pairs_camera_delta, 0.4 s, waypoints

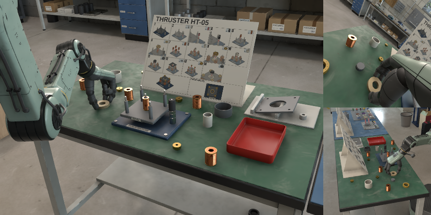R -221 -23 1219, 5 88 47, 50 -43 75, 45, tips 19 24 148, 31 88 150, 8 89 149, -13 49 72. Base. Camera 565, -5 -88 -47

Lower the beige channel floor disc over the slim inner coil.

position x=+32 y=-48 z=-52 rotation rx=+0.2 ry=+0.0 rz=-0.1 grip=-15 thumb thumb_x=+0 thumb_y=+9 thumb_z=-1 index index_x=-1 index_y=-4 index_z=-1 middle middle_x=+0 middle_y=-4 middle_z=-1 ring ring_x=+0 ring_y=+1 ring_z=-4 | base forward=+0 left=+0 turn_left=+0.0
